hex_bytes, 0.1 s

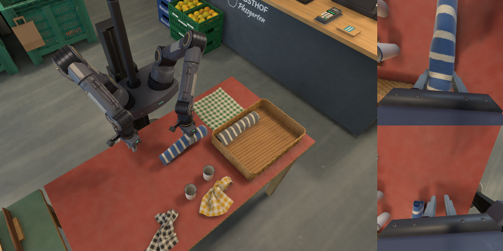R -285 1040 634, 0 100 0, -79 0 61, 20. L -12 1121 740, 9 99 -12, -60 15 78, 52. Base. Camera 1216, -1 80 59, 100 1 0

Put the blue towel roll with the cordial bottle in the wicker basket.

7CE8207F280D80181CD0D7E47F074A77980D7F69C7800800800
